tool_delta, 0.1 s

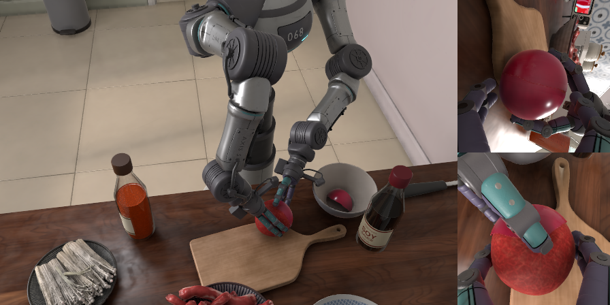R 86 731 489, 58 81 8, 37 -17 -91, 70, tips 0 -42 97, 8 40 98, -8 40 98. L 100 725 511, -42 41 -81, -20 -91 -36, 70, tips 0 41 96, 8 -41 97, -8 -40 97. Camera 783, 0 74 68, 100 1 0

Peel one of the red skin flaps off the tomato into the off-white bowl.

R500500500500500500485t500506501i500494501m500495501 L500500502500500500499t500499500i500500500m500500500
